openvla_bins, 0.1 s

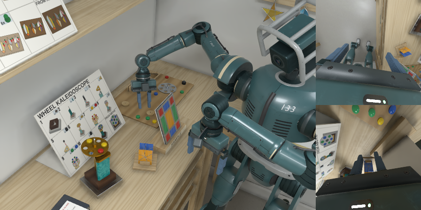R -62 2 1673, 4 96 26, 97 -10 23, 33. L 149 173 1137, -6 80 60, -69 -46 55, 110. Base. Camera 1145, 6 -80 -60

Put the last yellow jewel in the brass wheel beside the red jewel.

138 130 140 124 128 127 76 128 128 128 128 128 128 255 128 128 128
